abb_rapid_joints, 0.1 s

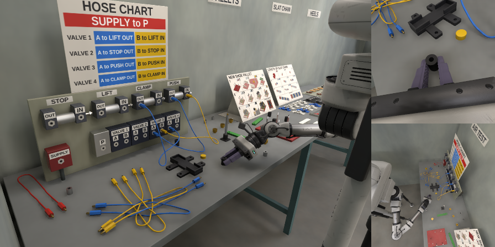R joints 87 74 -115 139 -92 34 -32, 571 120 19, 24 81 -54, 96 -30 -1, 19. Torso joints 610. Base. Camera -50 710 504, 79 -50 -36, -53 -85 2
MoveAbsJ [87.2,73.5,-114.6,138.5,-92.1,33.7,-32.1], vmax, fine, tool0;
g_MoveTo 19.4;
Set_torso [610.4];
Set_base [0.0,0.0,0.0];

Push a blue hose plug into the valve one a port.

MoveAbsJ [87.2,73.5,-114.8,138.3,-92.2,33.7,-32.2], vmax, fine, tool0;
g_MoveTo 44.4;
